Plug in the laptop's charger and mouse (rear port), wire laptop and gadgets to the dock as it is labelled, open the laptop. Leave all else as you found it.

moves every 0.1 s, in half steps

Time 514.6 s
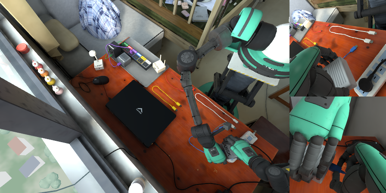C566 R587694259543590510533495406004t519534607i518560608m506545563r490543556l478542551e545645359 L603688262502600501527501404069t515490624i522407625m505406625r489406622l472411609e675623277

R515498505501496496500 L496496501
R517498505
Lt503441476r500509500
hold
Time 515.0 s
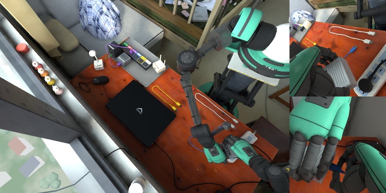C566 R588694259544589511534494406004t519534607i518560608m506545563r490543556l478542551e545646359 L604688263502600501526501403069t516490625i522406625m505406625r489406622l472411609e675623277

hold
hold
hold
R506500502t501519488i504480488
R498500499t500504498i501496498
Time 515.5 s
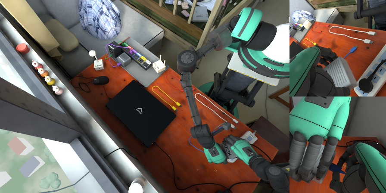C566 R587694259544589511534494406004t519534607i518560608m506545563r490543556l478542551e546646359 L603688263502600501526501404069t517490625i522406625m505406625r488406622l472411609e675623277

R497500501t500499500i500501500
Rt501498500i500502500
Rt501498500i500502500
Rt500497500i499502500
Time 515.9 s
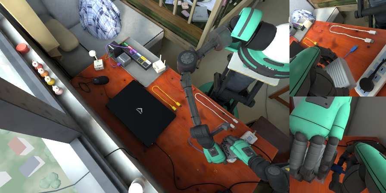C566 R587694259544589512535495406007t520532607i518562608m506545563r490543556l478542551e546646358 L603688262502600501527500404069t515490624i521407625m504406625r488406622l472411609e675623277

R500498500t499494501i499506500m500499503r500499502l500499502
Rt498495500i499505500m500499506r500499504l500499503
Ri500503500m500500506r500497505l501498506
Rt499500499m500500506r500499506
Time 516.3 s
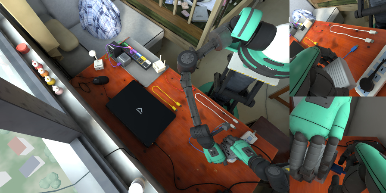C566 R587694259544589512535495406015t518526607i517567608m506544569r490540560l478540555e546646358 L603688262502600501527500404069t514490624i521407625m504406625r488405622l472411609e675623277

R489494501m500500505l500500503 L505498497
R470484503m500499504r500501503l500500502 L511498491
R455484524501498504500r500500502l500500502 L515498486
R452498554502496507500m500500502r500500502 L517498484
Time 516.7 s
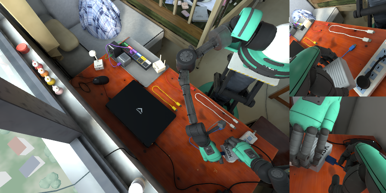C566 R582692260543589512535495407014t518527606i517568608m506543573r490541564l478540558e544645360 L605688261502600501527500404069t514490624i521407625m504406625r488405621l472411609e676623277

R475514574501494509500m500500501e468492563 L517496484
R513526579502496507500r500500501e472494564 L517496484
R546534573502496507500e478498556 L512496487
R566538564503496505500e486502544 L508498494
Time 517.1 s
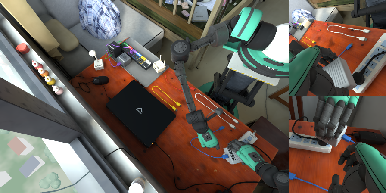C566 R584698278537592514539498408014t518527606i517567608m506543574r490541566l478540559e538644373 L608688257502600501527500404069t514490624i521407625m504406625r488405621l472411609e677623276

R572538558501496504500e490504532 L503498499
R573536556501498504500e494502527
R564534551501498503500e496504520
R551524539501498503500
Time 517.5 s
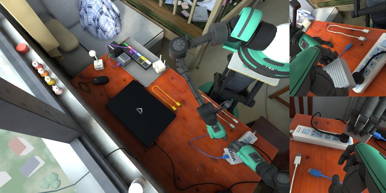C566 R598705289535593515540500408014t518527606i517567608m506543574r490541566l478540559e537645379 L608688257502600501527500404069t514490624i521407625m504406625r488405621l472411609e678623276

R534518525
R515506511 Lt506441476r500510501
hold
hold
